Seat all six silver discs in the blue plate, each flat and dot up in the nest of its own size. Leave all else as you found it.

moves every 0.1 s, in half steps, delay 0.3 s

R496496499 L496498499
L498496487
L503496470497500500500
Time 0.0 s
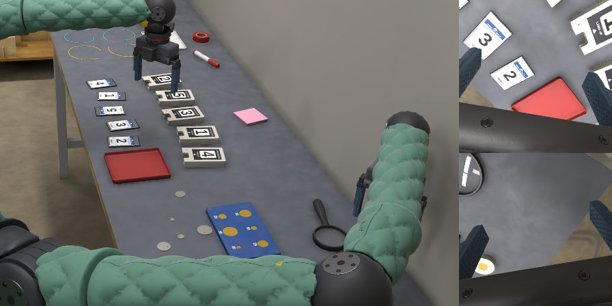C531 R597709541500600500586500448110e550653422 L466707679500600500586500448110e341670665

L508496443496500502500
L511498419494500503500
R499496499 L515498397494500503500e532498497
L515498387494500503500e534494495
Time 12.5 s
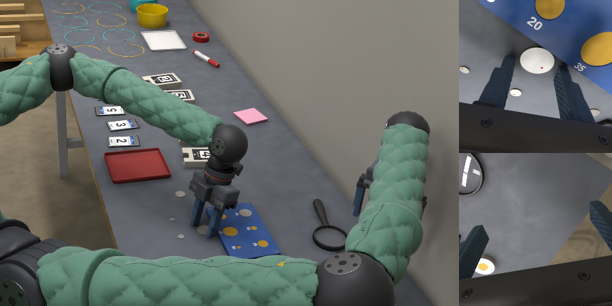C531 R597709541500600500586500448110e550653423 L504742568481597482569500428043e407682644

hold
hold
hold
hold
L497476500
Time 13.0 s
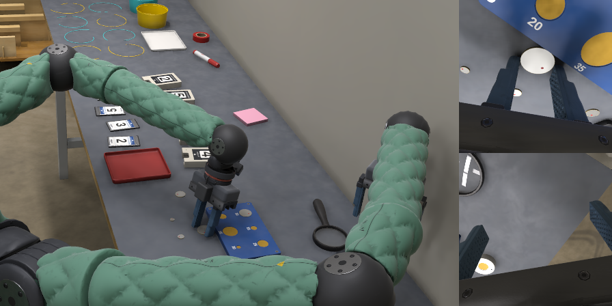C531 R597709541500600500586500448110e550653423 L504742568481596482569500428034e407682644

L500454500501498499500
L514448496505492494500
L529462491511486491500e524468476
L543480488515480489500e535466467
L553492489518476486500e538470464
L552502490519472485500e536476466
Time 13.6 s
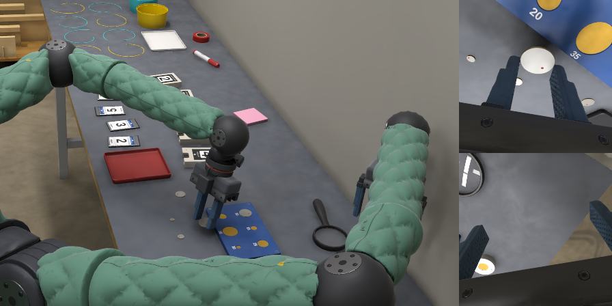C531 R597709541500600500586500448110e550653423 L506735567484597483572500430034e408676642

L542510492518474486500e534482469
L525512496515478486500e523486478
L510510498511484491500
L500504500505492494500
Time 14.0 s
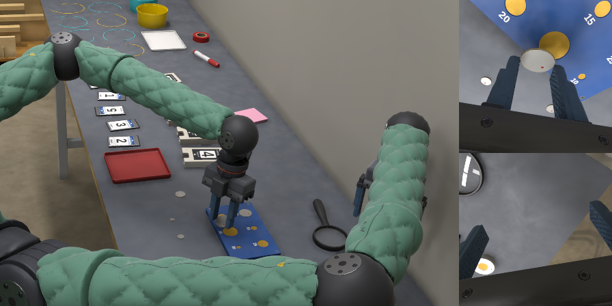C531 R597709541500600500586500448110e550653423 L517735565496600495584501446034e413669636

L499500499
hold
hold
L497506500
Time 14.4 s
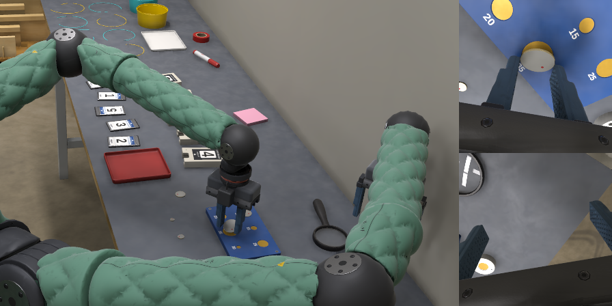C531 R597709541500600500586500448110e550653423 L519737565500600500588499452034e414667635

L496514499
L494512497501498501500
L496504496
L496500496500500500500
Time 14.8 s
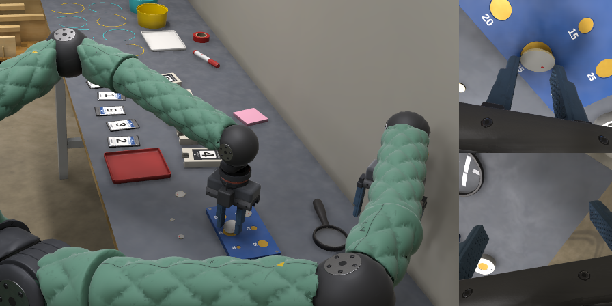C531 R597709541500600500586500448110e550653423 L519738565501600500588499452034e414669635

L497502497
hold
hold
L497498497500500500510
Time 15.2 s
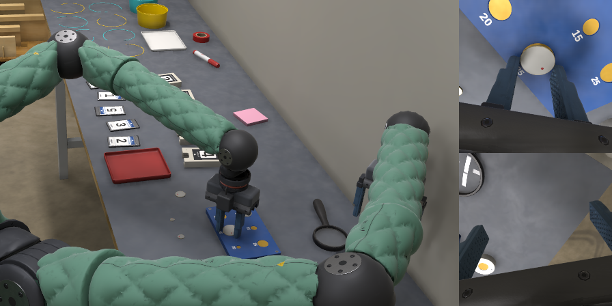C531 R597709541500600500586500448110e550653423 L519740564500600500588500452034e414669635

L497498497500500500509
hold
hold
hold
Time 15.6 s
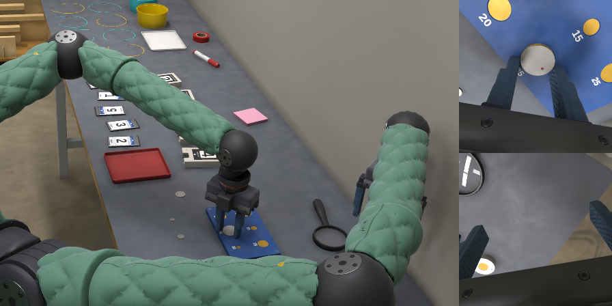C531 R597709541500600500586500448110e550653423 L519740564500600500588500452042e414669635

hold
L493482499497500500500
L481468497494502503500
L456464492489502506500
L427470488485502508480e466508529
L404484484483502509500
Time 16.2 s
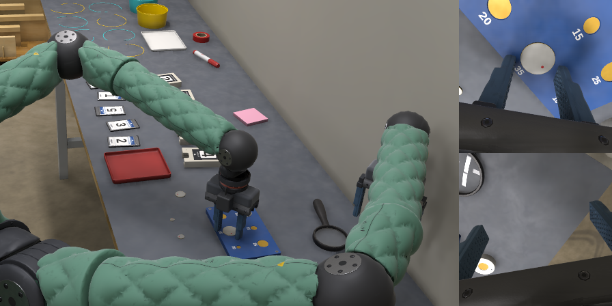C531 R597709541500600500586500448110e550653423 L518738564500600499588500452043e413668635

L400496482483504509500
L411516482483504509500
L429528487483504509500
L457530491486502509500
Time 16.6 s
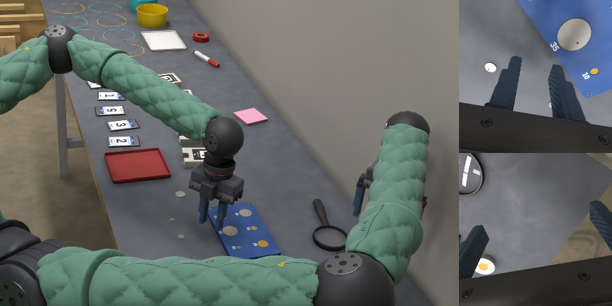C531 R597709541500600500586500448110e550653423 L501734561493599488587500450023e403670643

L480524495489502506500
L493514496
hold
hold
